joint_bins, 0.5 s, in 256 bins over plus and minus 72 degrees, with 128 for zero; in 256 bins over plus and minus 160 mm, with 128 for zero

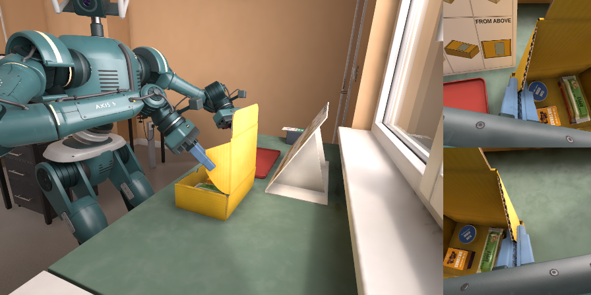R joints 64 48 -72 121 40 -70 54, 512 -127 155, 65 22 -72, 33 -94 0, 2. L joints 51 44 -58 120 37 -75 45, 513 124 154, 65 -23 -72, -34 -94 -1, 2. Torso joints 352. Base. Camera 765 -640 380, -38 87 -30, 91 41 3

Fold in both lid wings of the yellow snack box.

122 108 124 130 94 93 168 0 123 108 120 130 89 98 165 0 128 128 128 128
